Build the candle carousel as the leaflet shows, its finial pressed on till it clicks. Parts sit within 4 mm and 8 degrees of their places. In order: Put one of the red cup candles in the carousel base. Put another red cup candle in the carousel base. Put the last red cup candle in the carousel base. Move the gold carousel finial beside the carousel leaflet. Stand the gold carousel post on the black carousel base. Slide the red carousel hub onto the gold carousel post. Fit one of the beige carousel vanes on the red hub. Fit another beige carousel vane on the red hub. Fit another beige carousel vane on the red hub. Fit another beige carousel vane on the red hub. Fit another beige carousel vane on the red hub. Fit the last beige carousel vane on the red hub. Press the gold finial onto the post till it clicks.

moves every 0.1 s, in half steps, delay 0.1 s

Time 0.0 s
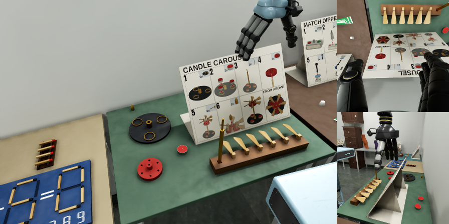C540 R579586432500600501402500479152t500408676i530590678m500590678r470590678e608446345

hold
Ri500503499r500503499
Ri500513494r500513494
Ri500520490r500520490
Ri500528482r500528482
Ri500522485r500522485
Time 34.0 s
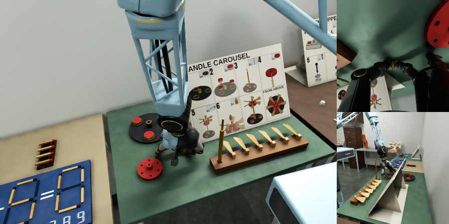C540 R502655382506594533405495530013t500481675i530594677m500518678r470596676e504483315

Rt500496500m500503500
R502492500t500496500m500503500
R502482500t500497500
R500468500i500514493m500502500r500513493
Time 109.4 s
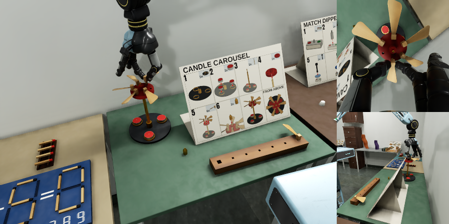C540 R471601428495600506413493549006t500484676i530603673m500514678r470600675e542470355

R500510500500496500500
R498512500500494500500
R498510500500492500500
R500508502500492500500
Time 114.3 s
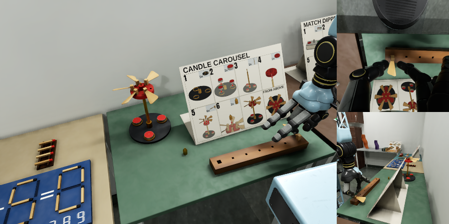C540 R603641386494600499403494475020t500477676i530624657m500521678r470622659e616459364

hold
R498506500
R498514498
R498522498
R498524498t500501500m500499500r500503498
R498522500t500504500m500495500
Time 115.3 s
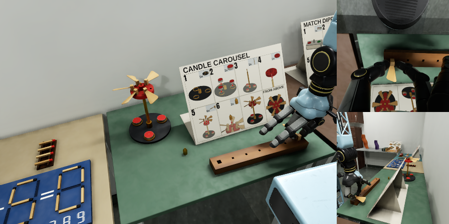C540 R602647386494600499403494475013t500481675i530624657m500517678r470624657e614464371

Rt500501500m500495500
Rt500501499i500499501m500496498r500499501
Rt500505498i500495505m500491496r500495505
R500498500t500509496i500493506m500487493r500493506
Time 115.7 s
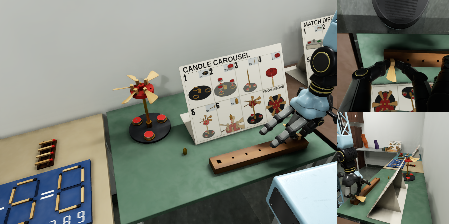C540 R602648386494600499403494475009t500482676i530624657m500514679r470624657e614464371

R500488500i500493506m500487494r500493506
R498474500t500510497i500492506r500492506
R482454497500502500500i500492506r500492506
R462436496500504500500t500509497i500492506r500492506
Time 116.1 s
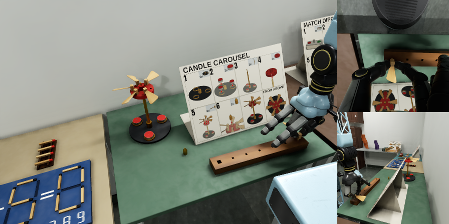C540 R602644386494600499403494475007t500483675i530615665m500513677r470616664e613460365

R436422494500514500500i500492505r500492505
R416418493500526500500i500492505r500492505e443442414
R410422494500534500500e435450416
R412430499500540502500i500493504r500493504e441460422
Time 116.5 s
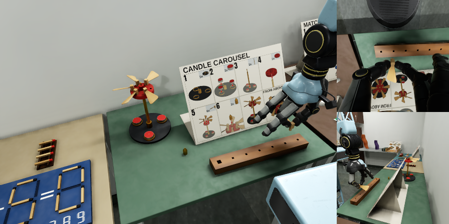C540 R587627385494600501401494488007t500483675i530606671m500513677r470606671e602447347

R416438501500540502500e450468431
R418444503500538502500e456476439
R420446503500536502500i500497501m500487495r500496502
R420448505500536500500
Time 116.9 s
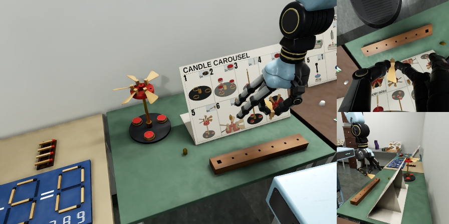C540 R569614385494600503402493518007t500483675i530600674m500513677r470600674e591441333

R419450507500538500500i500498501r500497501
R415452511500538500500i500496501r500498501
R411452515500540502500
R405450516500542502500i500497501r500497501
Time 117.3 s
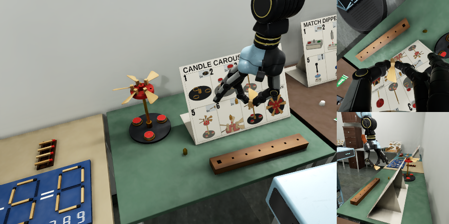C540 R553604387495600505409493542007t500483675i530598675m500513677r470597675e586439326

R397450520500544500500
R390452523502546500500
R388456529502548500500
R388460533502548500500
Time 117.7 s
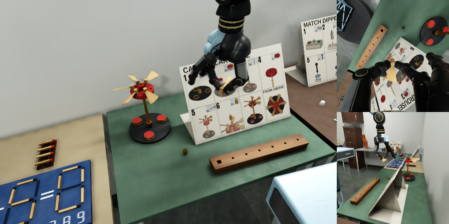C540 R528592392497600507431493572007t500483675i530595676m500513677r470594677e576440323

R387468539500548500500
R385474543500548500500
R387482549502548500500
R389494553502548500500
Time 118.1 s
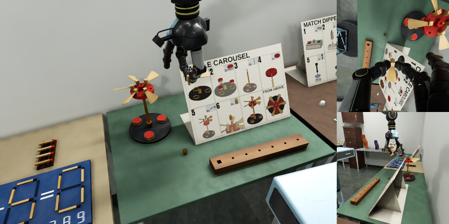C540 R507586400500600507458493590007t500483675i530595676m500513677r470594677e565444327

R392508559502546500500
R400526564502540500500
R418546559502528502500
R439556546502516502500
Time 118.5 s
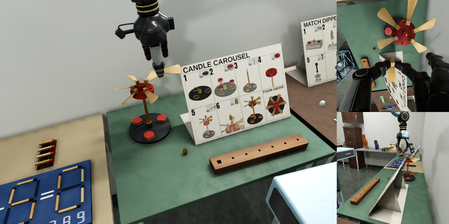C540 R481588415504600507493493600007t500483675i530595676m500513677r470594677e542459338

R468548528
R489534511
hold
R502504500502500502500
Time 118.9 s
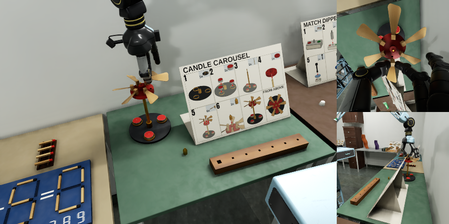C540 R475597420504600507498493600007t500483675i530595676m500513677r470594677e537465343

hold
hold
R502500500
R504504500
